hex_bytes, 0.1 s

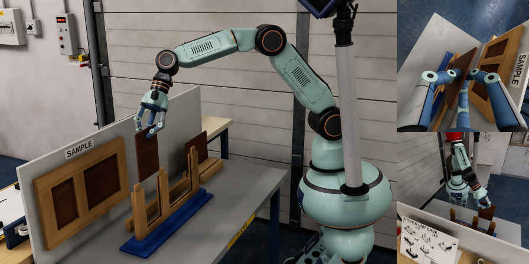R -188 465 1305, -30 82 -48, -87 -3 50, 0, tips 0 -11 143, 5 4 141, -5 4 142. Base. Camera 839, -1 33 94, 100 4 0

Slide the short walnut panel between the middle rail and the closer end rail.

7EF7FE816800800800C8C800800800800800800800800800800800800
